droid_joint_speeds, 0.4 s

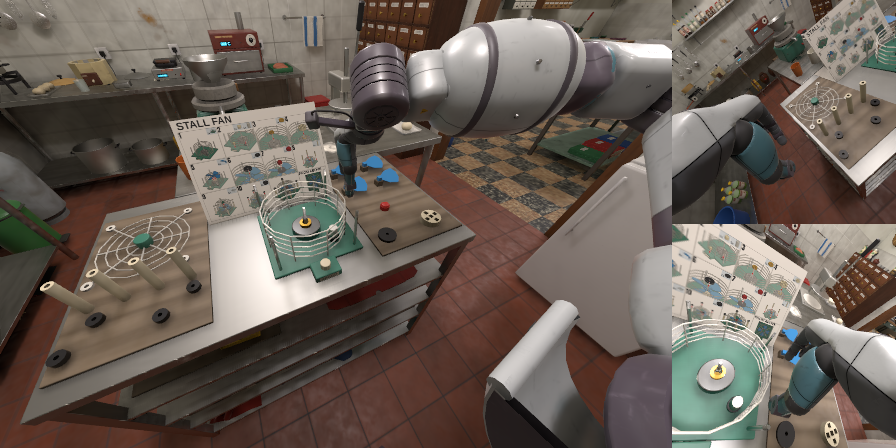R joints 149 73 -111 134 -118 86 -92, 612 -327 183, 0 0 -100, 90 -44 0, 49, tips 21 12 153, 22 107 155, 9 54 93. L joints 89 85 -35 116 93 -74 9, 620 438 284, 1 -1 -100, -93 38 -1, 18, tips 21 -31 153, 23 -84 155, 9 -54 93. Torso joints 363. Base. Head -33 45. Camera 226 -45 496, 60 -39 -70, -54 -84 0

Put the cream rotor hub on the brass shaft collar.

[-0.10, 0.64, 0.03, 0.07, -0.13, -0.28, -0.69, 0.61, 0.000, -0.009, 0.000, 0.000, -0.007, 0.000, -0.001, 0.001, 0.003, 0.00, 0.00, 0.00, 0.00, 0.00, 0.00, 0.00, 0.85, 0.000, 0.000, 0.000, 0.000, 0.000, 0.000, 0.000, 0.000, 0.000, 0.000, 0.000, 0.000, 0.000, 0.00, 0.00]
